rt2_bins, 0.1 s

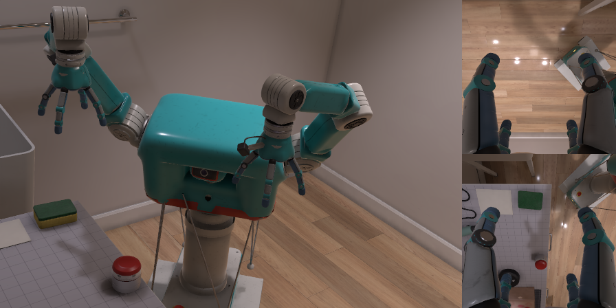R 480 -278 1047, 0 0 -100, 0 100 0, 126, tips 0 -73 123, 72 0 123, 0 72 123, -72 0 123. L 520 187 980, 0 0 -100, 0 -100 0, 126, tips 0 73 123, 73 0 123, 0 -73 123, -73 0 123. Camera 1562 198 1576, -89 -9 -46, -15 98 11

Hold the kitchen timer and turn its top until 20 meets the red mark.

0 128 128 128 128 128 128 0 128 129 128 127 128 128 128 127 128 129 128 128 128 128 128 128 128 128 0 128 127 128 127 128 128 128 129 128 129 128 128
